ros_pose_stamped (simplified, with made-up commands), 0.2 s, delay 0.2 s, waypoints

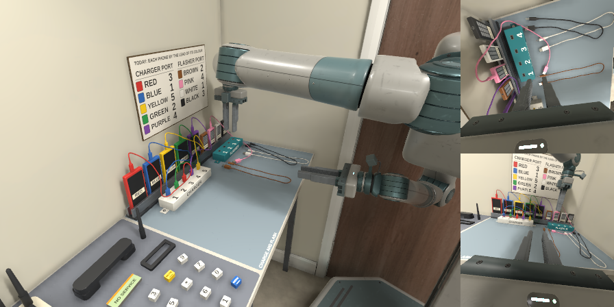R 372 133 113, 96 27 -10, 28 -96 1, 26. L 749 107 158, 0 2 -100, -97 -25 -1, 27. Base. Camera 7 815 569, 64 -61 -46, -69 -72 -1
right_pose: {position: {x: 0.3716, y: 0.1331, z: 0.1131}, orientation: {x: -0.733, y: -0.106, z: -0.666, w: 0.091}}
right_gripper: {position: 0.0256}
left_pose: {position: {x: 0.7487, y: 0.1066, z: 0.1582}, orientation: {x: -0.791, y: 0.611, z: 0.004, w: 0.007}}
left_gripper: {position: 0.0274}
base: {forward: 0.0000, left: 0.0000, turn_left: 0.000}

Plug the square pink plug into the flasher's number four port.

right_pose: {position: {x: 0.3719, y: 0.1334, z: 0.1133}, orientation: {x: -0.732, y: -0.103, z: -0.667, w: 0.095}}
left_pose: {position: {x: 0.7148, y: 0.0899, z: 0.1051}, orientation: {x: -0.638, y: 0.744, z: 0.128, w: 0.152}}
base: {forward: -0.0003, left: -0.0006, turn_left: -0.001}
